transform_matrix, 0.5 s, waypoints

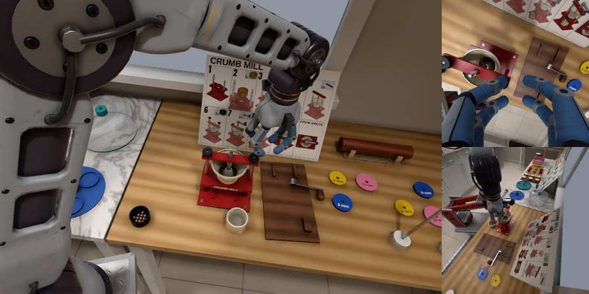R 519 -482 226, 1 2 -100, 4 -100 -2, 23, tips 19 -20 147, 18 20 146, -18 19 146, -18 -20 146. Base. Camera 126 -239 708, 63 -20 -75, -23 -97 7
matrix: 0.999 0.045 0.014 0.519 0.044 -0.999 0.021 -0.482 0.014 -0.021 -1.000 0.226; gripper: 0.023; thumb: 0.019 -0.020 0.147; index: 0.018 0.020 0.146; middle: -0.018 0.019 0.146; ring: -0.018 -0.020 0.146
base: 0.000 0.000 0.000

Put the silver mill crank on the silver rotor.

matrix: 0.857 0.515 0.029 0.499 0.514 -0.857 0.027 -0.607 0.039 -0.008 -0.999 0.202; gripper: 0.024; index: 0.018 0.020 0.147; middle: -0.018 0.020 0.146
base: 0.000 0.000 0.001
